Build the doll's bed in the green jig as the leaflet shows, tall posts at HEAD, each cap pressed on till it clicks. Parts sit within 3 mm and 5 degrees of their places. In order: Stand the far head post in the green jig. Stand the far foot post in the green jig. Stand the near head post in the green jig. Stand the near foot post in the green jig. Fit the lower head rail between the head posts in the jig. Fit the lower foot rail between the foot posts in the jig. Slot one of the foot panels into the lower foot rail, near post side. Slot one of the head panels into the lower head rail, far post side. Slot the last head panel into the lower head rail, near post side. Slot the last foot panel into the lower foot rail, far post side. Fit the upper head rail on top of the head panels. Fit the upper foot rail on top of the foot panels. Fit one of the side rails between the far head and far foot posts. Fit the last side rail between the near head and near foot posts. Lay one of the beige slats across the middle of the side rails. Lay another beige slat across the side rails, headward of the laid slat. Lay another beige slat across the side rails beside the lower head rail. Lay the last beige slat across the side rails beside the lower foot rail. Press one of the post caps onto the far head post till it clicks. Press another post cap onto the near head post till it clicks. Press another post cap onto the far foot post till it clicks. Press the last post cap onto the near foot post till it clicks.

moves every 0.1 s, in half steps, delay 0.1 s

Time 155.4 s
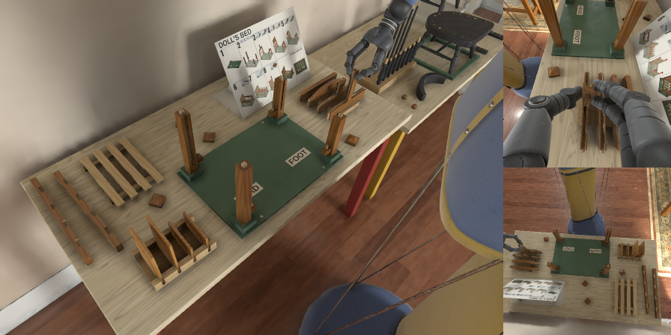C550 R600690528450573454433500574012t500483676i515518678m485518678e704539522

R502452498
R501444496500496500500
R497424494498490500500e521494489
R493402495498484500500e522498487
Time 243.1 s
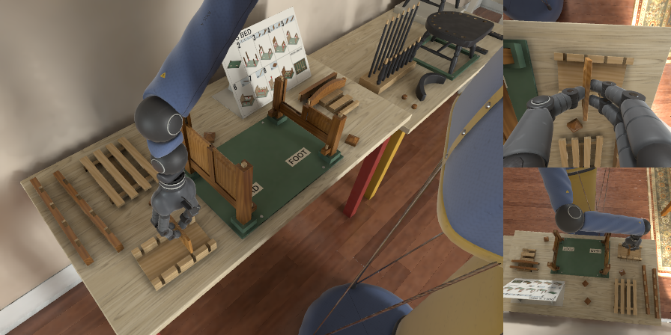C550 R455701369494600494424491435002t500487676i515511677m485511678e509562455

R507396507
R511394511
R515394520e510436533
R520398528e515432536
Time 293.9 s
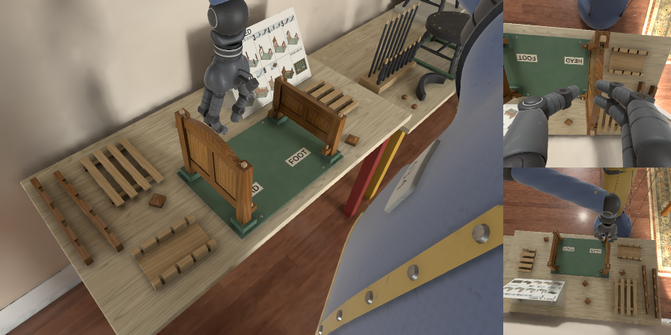C550 R487646413496600497427495431027t500475677i515524678m485524678e579534469

hold
R489486491t500498500i500501500m500501500
R472478484500498500500t500496500i500503500m500504500
R446488471
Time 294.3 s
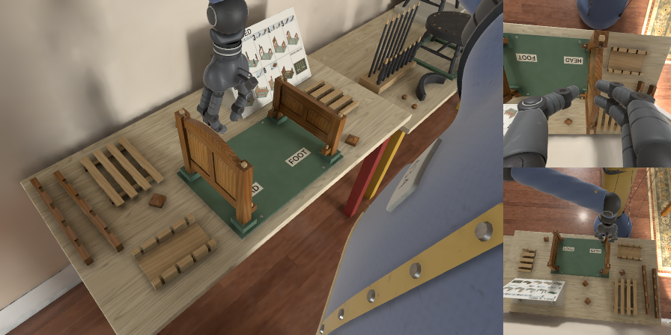C550 R486645412496600497427495431028t500474677i515524678m485524678e578533469

R424506462
R412522457m500501500
R409530455i500501500e390508490
R411534455e393508486
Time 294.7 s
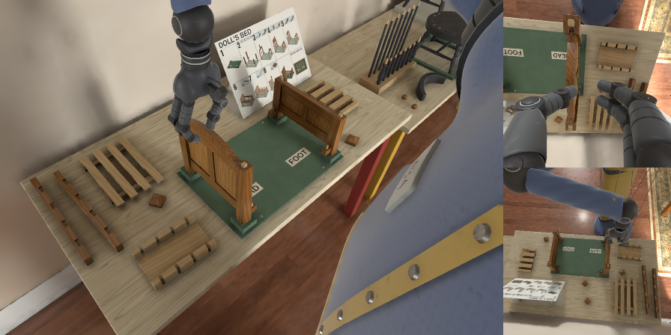C550 R469648404497600497428495431034t500471677i515527678m485528678e558533468

R412536457500498502500
R412538461
R411538467
R408540474
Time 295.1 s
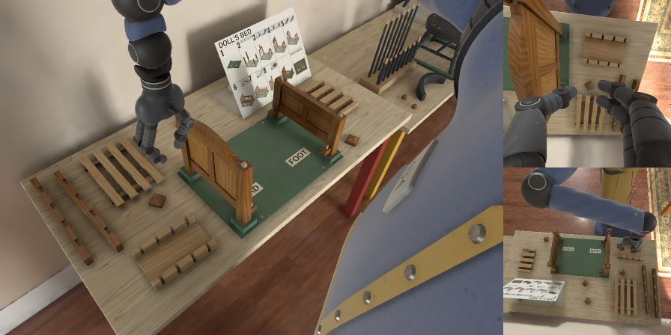C550 R449656396497600496428496430034t500471677i515527678m485528678e534536464

R407542480e413526467
R405544486e419524466
R406544492e429528467
R407544498500498502500e431530465
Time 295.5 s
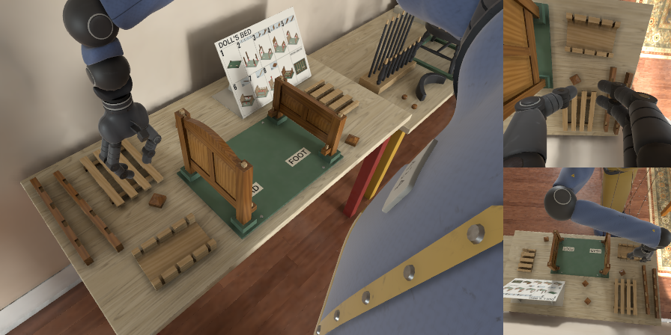C550 R428667392498600496429496430034t500471677i515528678m485528678e514541456

R408542504e433528463
R409544510e434530460
R407544514
R410548518
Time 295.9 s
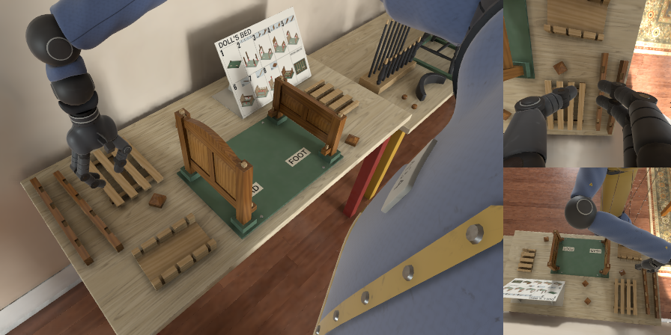C550 R408677393498600496429496430034t500471677i515528678m485528678e498547447

R412552518503498504500
R416556517
R423564516502498502500e440540443
R435574515e440546439
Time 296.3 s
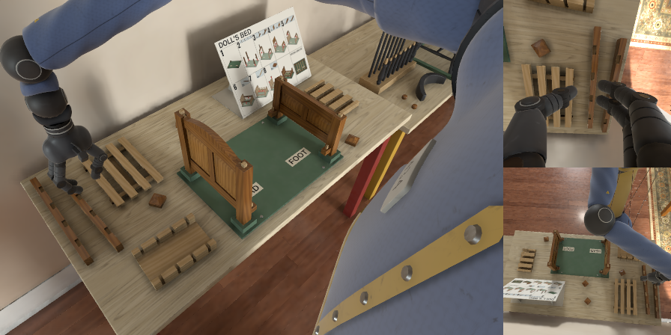C550 R388690397498600496430496429034t500471677i515528678m485528678e484555437

R447578513e450554442
R465574509e470554454
R481562507e477546463
R493546505
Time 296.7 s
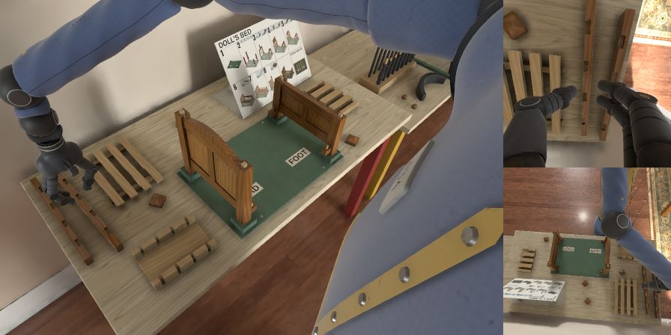C550 R378707399498600496430496428034t500471677i515528678m485528678e473565424

R498530502
R500516498500498502500
R502506498
hold
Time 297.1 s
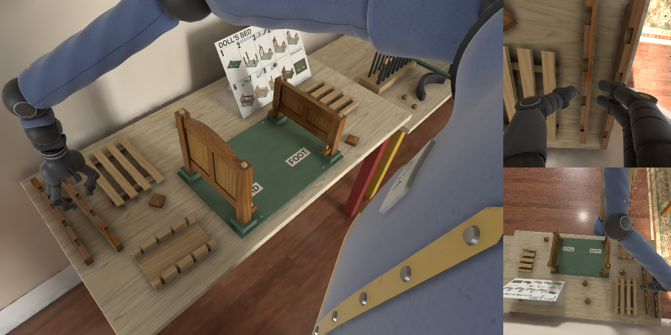C550 R377713399497600496431495428034t500471677i515528678m485528678e472570421

hold
R502498498
hold
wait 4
R502492498
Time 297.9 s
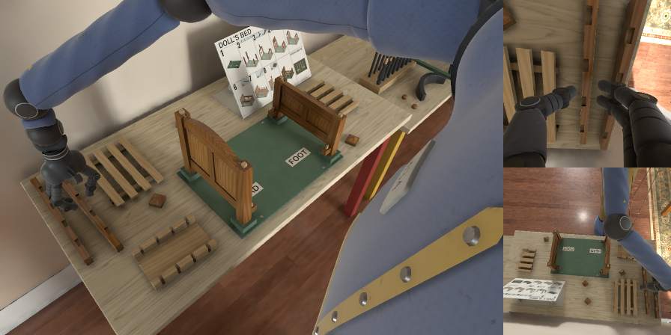C550 R377714399497600496431495428034t500471677i515528678m485528678e472570421

hold
hold
hold
R500514498
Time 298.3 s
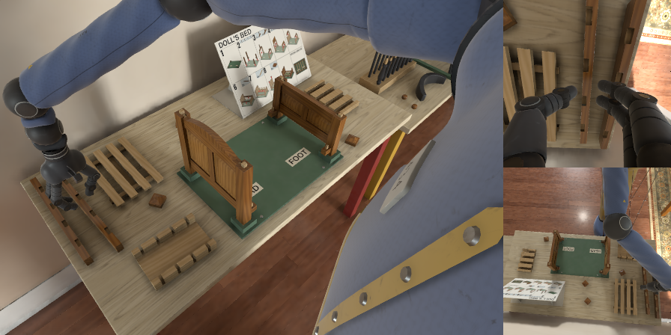C550 R377713399497600496431495428034t500471677i515528678m485528678e472570421

R499534496
R501544494
R499542496502500502500
R500534498
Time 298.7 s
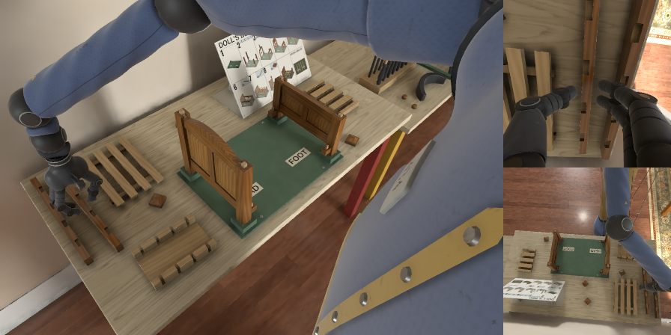C550 R377721399497600496431495428034t500471677i515528678m485528678e471575418

R504526497
R502512500
hold
hold
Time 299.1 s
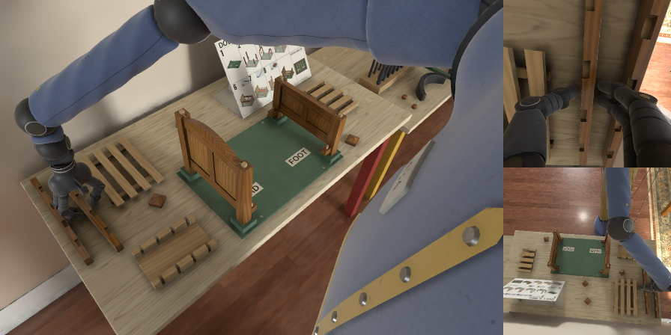C550 R377726399497600497431495428034t500471677i515528678m485528678e470579416

Rt500504500i500496500m500495500
Rt500505500i500495500
Rt500505500i500495500m500495500
Rt500505500i500495500m500495500
Rt500505500i500495500m500495500
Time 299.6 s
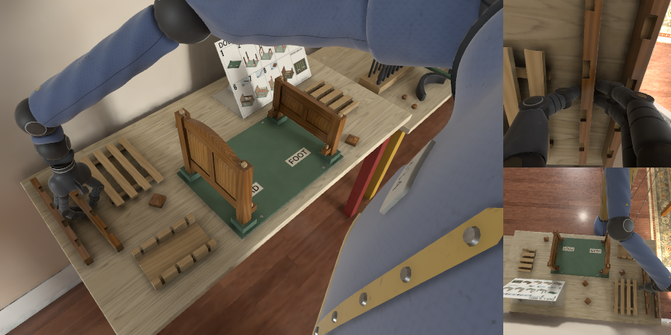C550 R376726399497600497431495428024t500476677i515523678m485523678e470579416

Rt500505500i500495500m500495500
Rt500505500i500495500m500494500
Rt500504499i500497499m500496499
Rt500513494i500491496m500490496
Rt500521490i500484493m500484493
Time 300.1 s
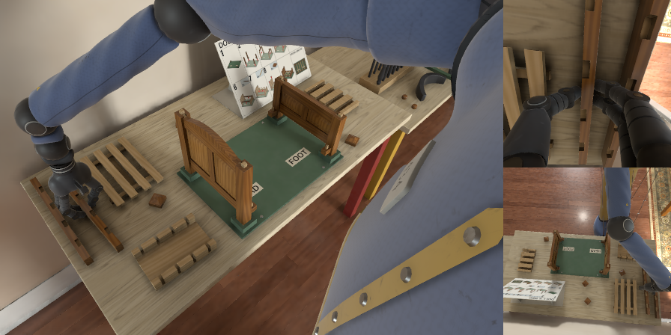C550 R376726399496600497431495428016t500480677i515519678m485519679e470579416

R502494498t500523489i500483493m500482492
R502476498i500482493
R502452498500502500500m500482493
R502424498e503456522
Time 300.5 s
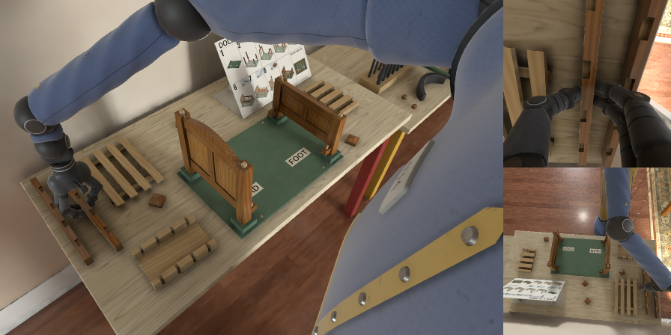C550 R377723399496600497431495428014t500481676i515518678m485518678e471578417

R501402496500502500500e501442526
R499388496e501438526
R502386498500502498500e507442525
R502388498500504498500e509444523
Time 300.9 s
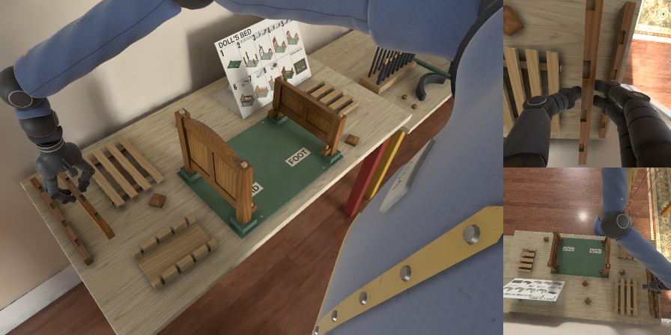C550 R377705399496600497430495429014t500481676i515518678m485518678e473565424

R504388499500506498500e509442521
R508386501500506498500e513440522
R513386504500506498500e515442522
R519390508498510498500e522446525
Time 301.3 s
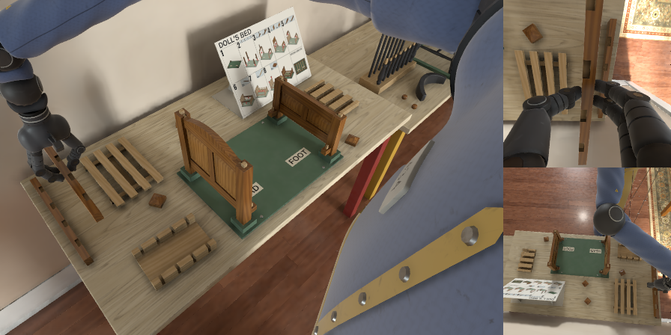C550 R378679400496600498427495432014t500481676i515518678m485518678e477552431

R526392513498514498500e528450529
R535396518500516498500e530438528
R543400523500520498500e536424532
R557408531500524498500e547420534
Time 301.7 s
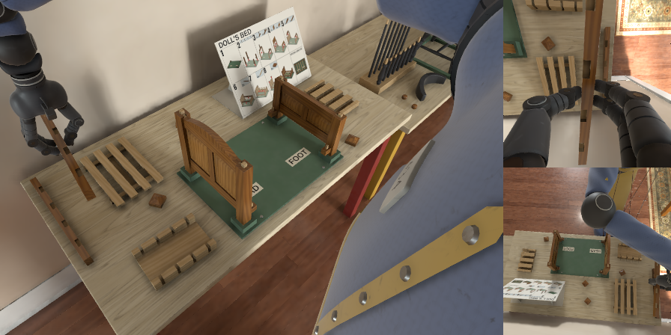C550 R384656404495600498420495440014t500481676i515518678m485518678e484538439

R570422539500530498500e559428537
R578440544500534498500e572456543
R585458549500536498500e581478546
R590472553498538498500e580466540
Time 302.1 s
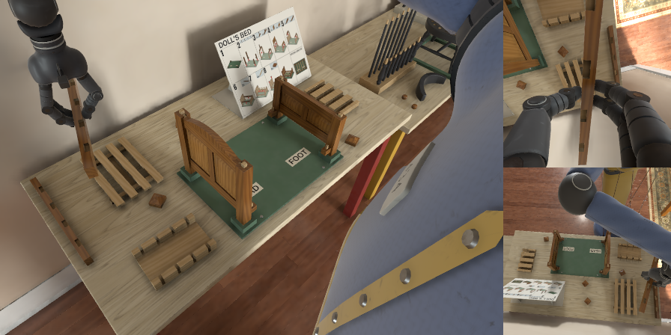C550 R399642413495600499409495460014t500481676i515518678m485518678e499523448

R592486554500538498500e582476538
R592488552500538498500e588498539
R592490552500538498500e590508537
R594492554500536498500e593510534
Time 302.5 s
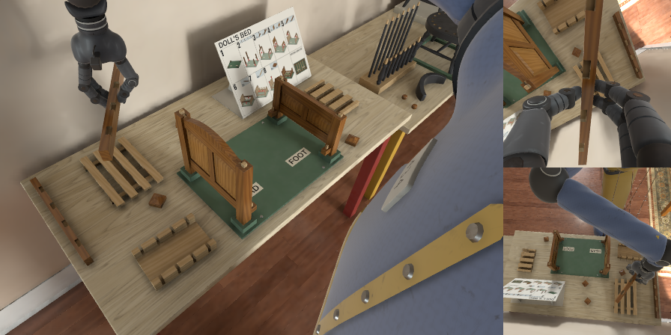C550 R418639426495600500401495488014t500481676i515518678m485518678e518519457

R594494554500536498500e597510532
R594494554500536500500e596510526
R592496552500534500500e596512522
R592496554500534498500e593516518
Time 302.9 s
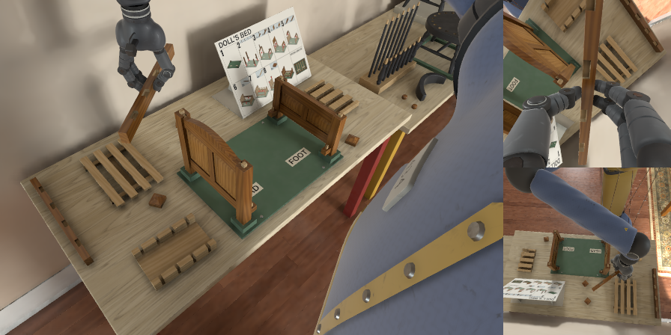C550 R436638437495600501401495512014t500481676i515518678m485518678e540520465

R592496554500534498500e595514514
R592500554500532498500e598516511
R594500554500532500500e596516506
R592500554500532500500
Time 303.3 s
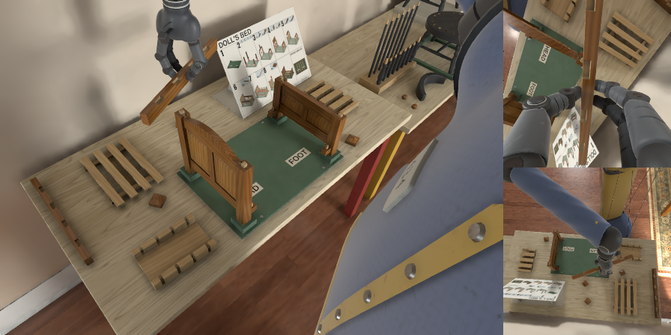C550 R459639452496600502408496539014t500481676i515518678m485518678e562523468

R592502552502532498500
R592502554502532498500
R590506553500532500500
R583522548500528500500
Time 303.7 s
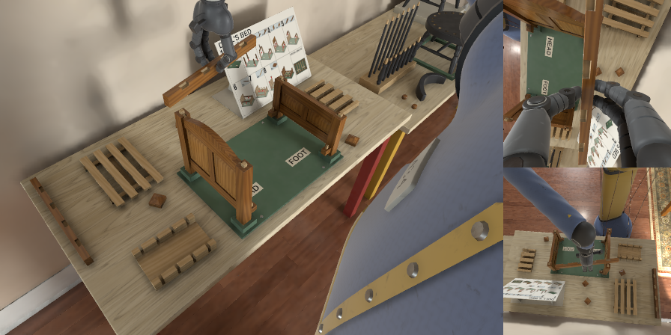C550 R476640463497600503419495558014t500481676i515518678m485518678e583527468

R568540539502522498500
R546566528502516498500e526516497
R528584514500510500500e506518499
R515582506500506500500e492516501
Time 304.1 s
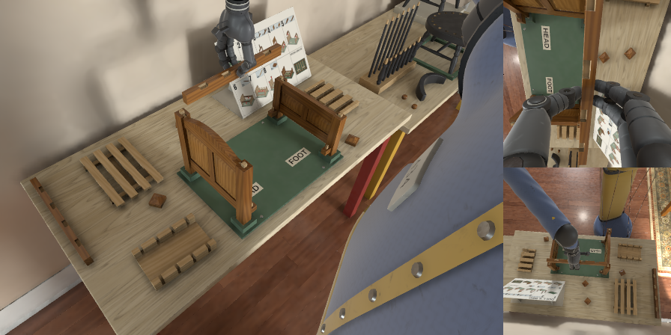C550 R491652473498600503431496572014t500481676i515518678m485518678e596532467

R506570499
R502554498
R501540496
R501526496
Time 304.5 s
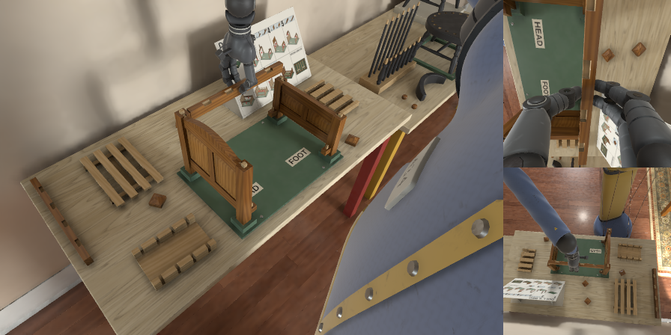C550 R493667474498600503432497573014t500481676i515518678m485518678e593535467

R501516496
R501510496
R500504498
hold
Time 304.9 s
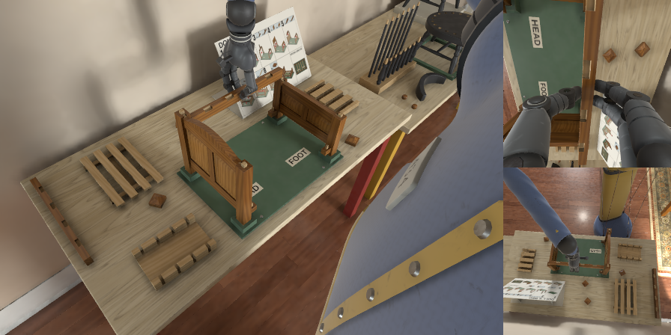C550 R493672474498600503432496573014t500481676i515518678m485518678e592536468

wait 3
R501496496
hold
Rt500522490m500481492
hold
hold
R497504492502498502500
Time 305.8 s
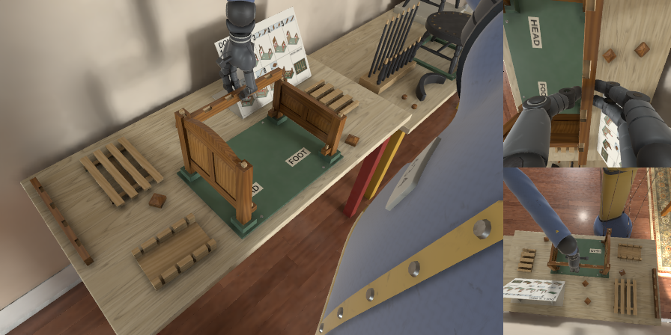C550 R492672474498600503432496573014t500481676i515518678m485518678e592536468

R495514491504498503500
R495520491
R497522494
R500530498500498500500
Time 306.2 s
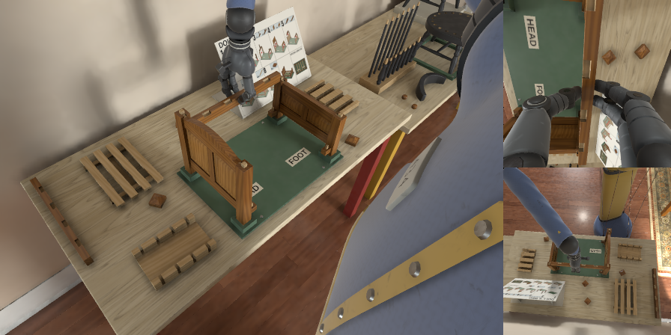C550 R491676473496600505431494572014t500481676i515518678m485518678e590537468

R502542498
R501556496
R502566498
R502570498
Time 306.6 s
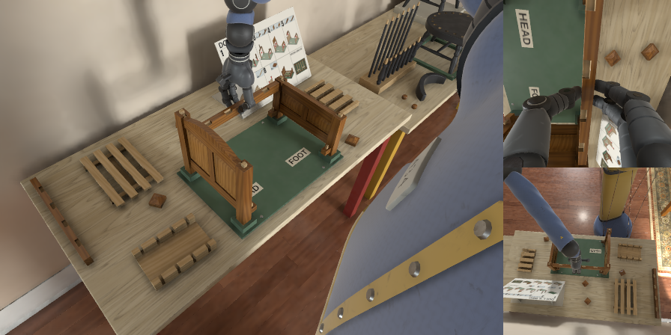C550 R491688473497600504431494572014t500481676i515518678m485518678e586540468

R502568498e466524500
R502552498e474516501
R502532498
R501514496
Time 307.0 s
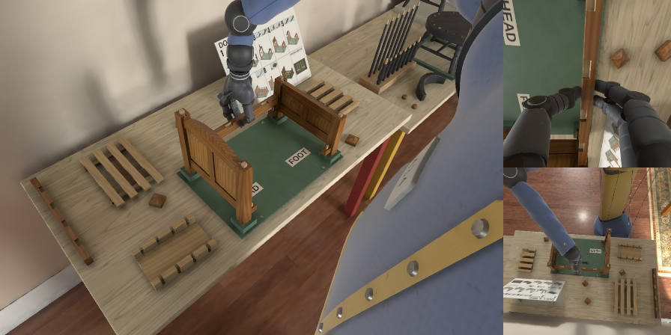C550 R491701473497600504431495572014t500481676i515518678m485518678e580545468

R501504496
hold
R502496498
hold
hold
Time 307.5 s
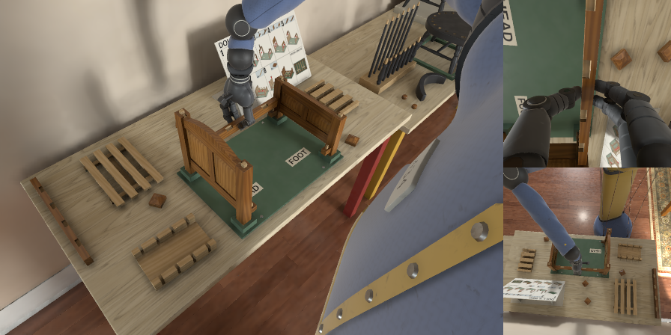C550 R491704473496600505431494572014t500481676i515518678m485518678e579546468

hold
R502498498
R502502498
R501504496
R501506496
R500506498
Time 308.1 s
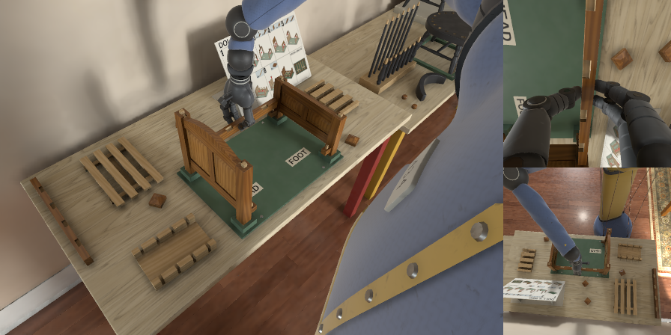C550 R492705473496600504431494572014t500481676i515518678m485518678e578547468

R500506498
R499506496
R501506496
R502504498
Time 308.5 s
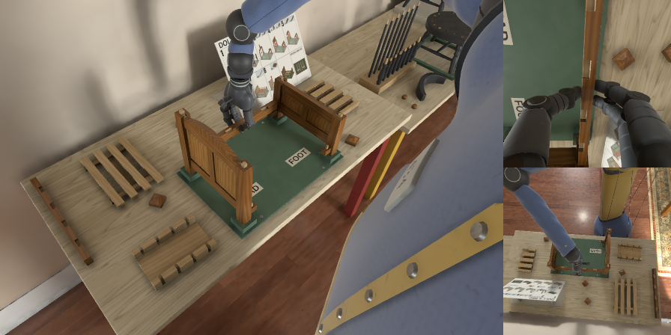C550 R491707473496600504431494572014t500481676i515518678m485518678e577548468

R502504498
R500504498
R502494498
R501494496
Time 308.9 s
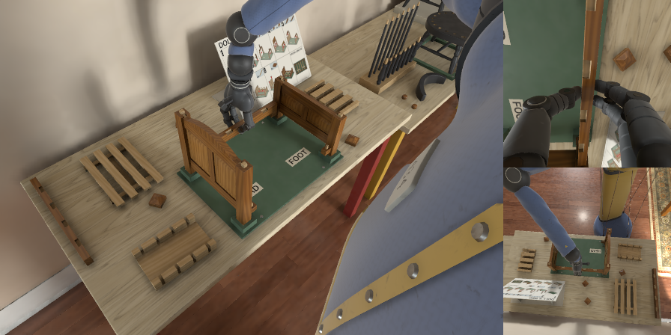C550 R491708473496600505431494572014t500481676i515518678m485518678e576549468

hold
hold
hold
hold
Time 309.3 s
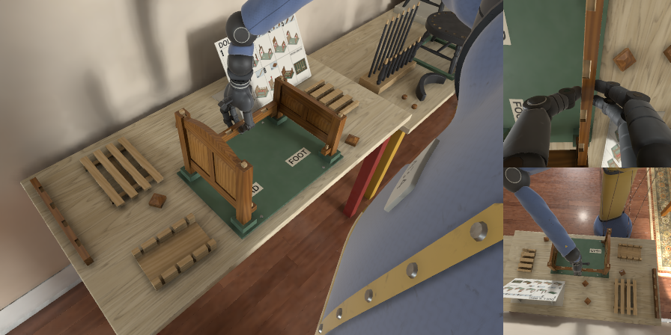C550 R491708473496600504431494572014t500481676i515518678m485518678e577549468

R502496498t500514494i500488496m500488495
Rt500503499i500497499m500497499
Rt500499500i500501500m500501500
Rt500498500i500502500m500502500
Rt500497500i500503500m500503500
Rt500495500i500505500m500505500
Rt500495500
Rt500497500
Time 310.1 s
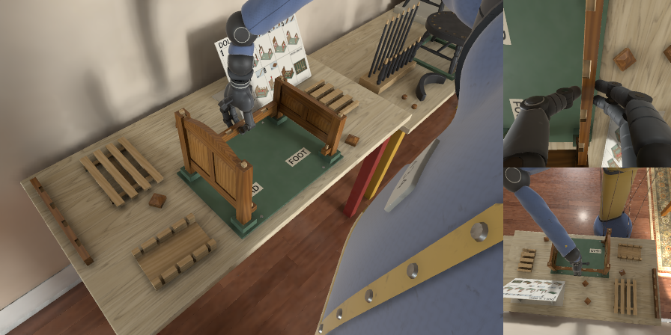C550 R492708473496600504431494572023t500477677i515522678m485522678e577549468

hold
hold
R499490496
R499470496
R497448496t500497500i500503500m500503500
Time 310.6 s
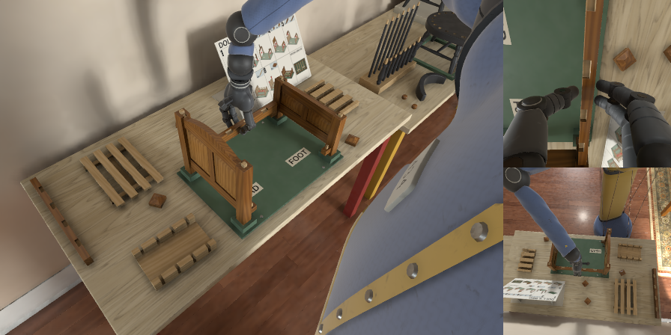C550 R491708473496600504431494572028t500474677i515525678m485525678e577548468

R488430498500498500500
R471424496500492500500
R440432492500484500500e460480503
R414448489500476498500e428482503
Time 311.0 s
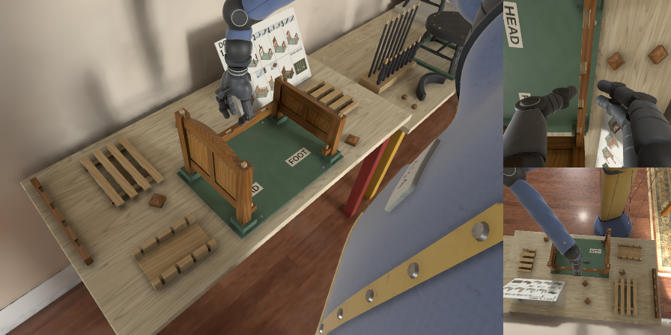C550 R488695472495600505429494570033t500471677i515527678m485527678e581544468

R398466489500472498500e405490502
R395482488500472498500
R395488486502472500500
R396492479502470500500
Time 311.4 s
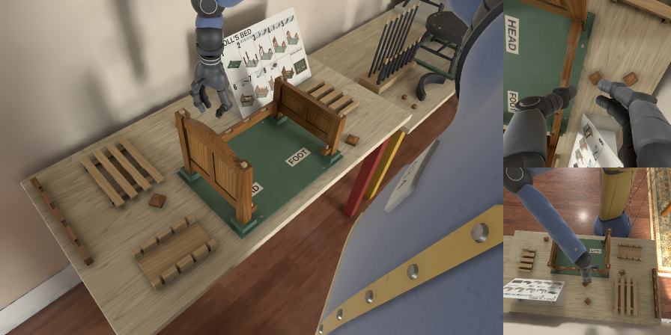C550 R467687470496600503417495555034t500471677i515528678m485527678e563541469

R399500471500470500500e397504485
R400504463500470500500e397508481
R401508455502470502500e396508477
R406510448500470502500
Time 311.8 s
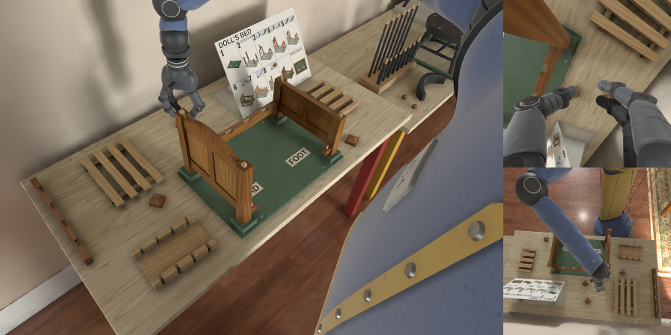C550 R445688465495600502406495535034t500471677i515528678m485527678e541542466

R410510445500470500500
R413514439500470500500
R413514435500470502500e408516464
R417514434502470502500e410512459
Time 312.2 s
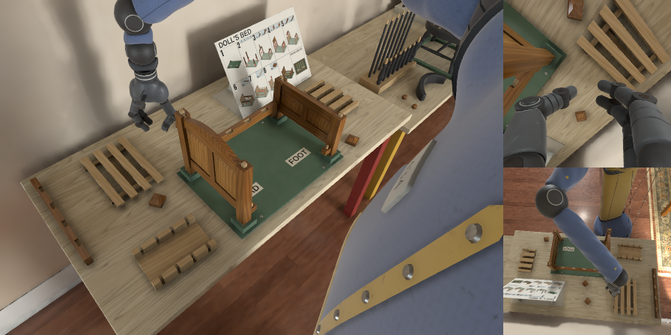C550 R425691453495600501401495512034t500471677i515528678m485527678e520545459

R418514432502470500500e407518454
R422518428500472500500e411524451
R424520425500472502500e413524449
R426520427500472502500e418522446
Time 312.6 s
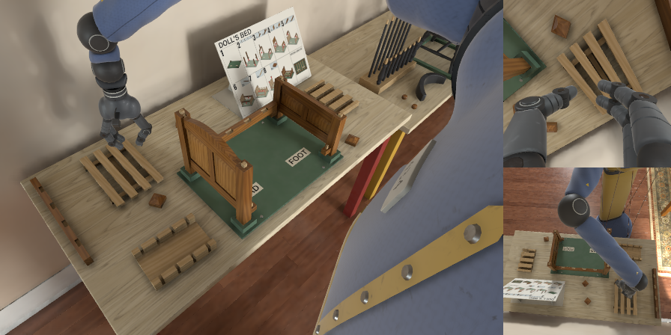C550 R409695440495600500400495492034t500471677i515528678m485527678e501547449

R428518425500472500500e417524440
R427518423500472500500e419526436
R425518423500472502500e418526432
R428520425502472502500e422528428
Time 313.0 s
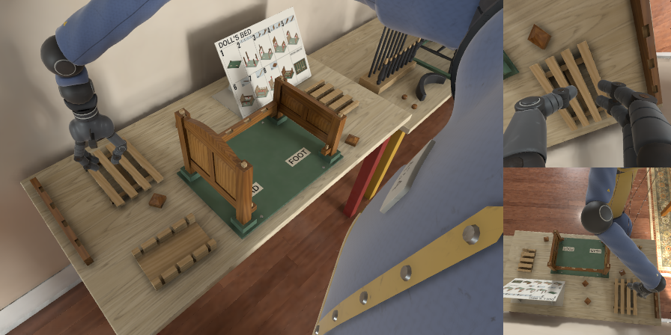C550 R390701421496600498405495469034t500471677i515528678m485527678e483551437

R428520425502472502500e421530422
R427522423500472500500e424530413
R428520425500472500500
R432520430502474502500
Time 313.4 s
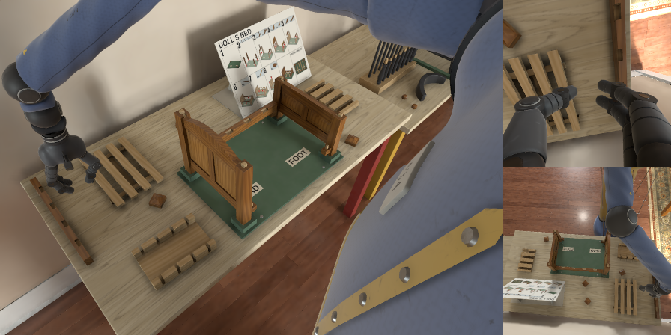C550 R374706405496600497414495449034t500471677i515528678m485527678e467555420

R446520443502478502500
R460518455500482502500e468550440
R474512471500488502500
R487512481500492502500
